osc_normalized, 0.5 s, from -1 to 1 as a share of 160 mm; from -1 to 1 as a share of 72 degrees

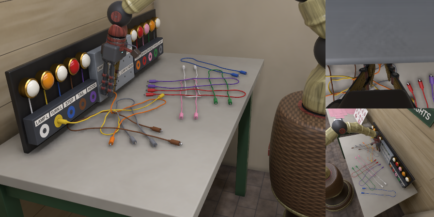R 769 109 865, 24 0 -97, 1 -100 0, 29. Base. Camera 127 1161 1331, 35 -84 -42, -93 -37 -4

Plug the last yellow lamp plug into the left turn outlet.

[-0.309, -0.167, 0.186, 0.009, 0.017, -0.314, 0.55, 0.000, 0.000, 0.000]
